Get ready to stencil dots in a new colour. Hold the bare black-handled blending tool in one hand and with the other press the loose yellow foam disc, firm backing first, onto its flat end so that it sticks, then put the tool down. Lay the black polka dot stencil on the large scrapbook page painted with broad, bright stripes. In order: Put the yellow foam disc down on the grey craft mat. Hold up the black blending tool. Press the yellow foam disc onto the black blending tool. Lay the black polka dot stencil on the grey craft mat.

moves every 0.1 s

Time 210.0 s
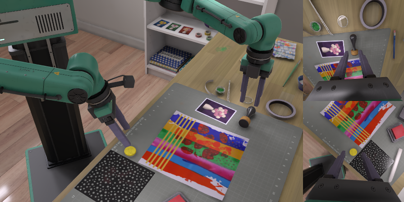C541 R484653389537593503508500400052e393577376 L575651421502600490584493446032e519588478

R501510500 L498510499
R502520501 L499520498
R502526501 L500527498
R502524501 L500528497
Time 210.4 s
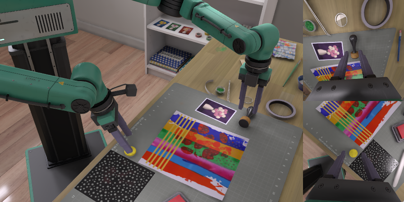C541 R485661389537593503508500400052e395582378 L575660420501600491584494446032e518592475

R502519500 L500523498
R501512501 L499515499
R499506501 L498507500500500499500
R499502500 L498502501
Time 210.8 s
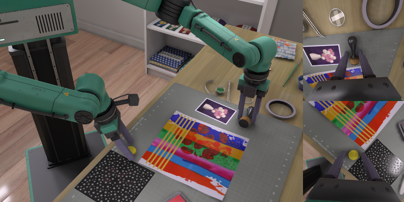C541 R486667389537593503508500400052e396586379 L576667419502600491584493446032e516595471

hold
L499499500
R499499501500500500471 L499499500500500500468
hold
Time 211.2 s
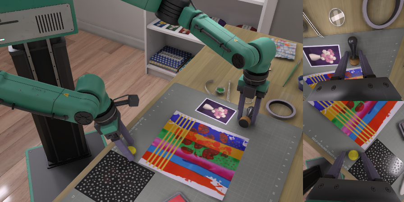C541 R486667389537593503508500400052e396586380 L576668419502600491584493446025e516596471

hold
hold
hold
hold
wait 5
